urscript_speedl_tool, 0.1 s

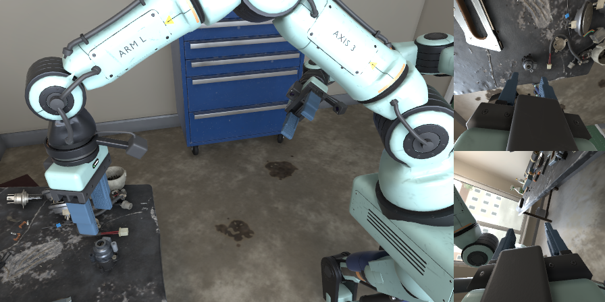R 156 384 655, -35 13 -93, -46 84 30, 63. L -213 409 401, 0 100 1, 12 -1 99, 46. Camera 532, 0 57 82, 100 0 0

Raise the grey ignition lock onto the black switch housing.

speedl(in_tool([0.000, 0.000, 0.000, 0.00, 0.00, 0.00]), a=5) # right
rq_move(84) # right
speedl(in_tool([-0.004, 0.003, -0.012, 0.00, 0.00, 0.00]), a=5) # left
rq_move(131) # left
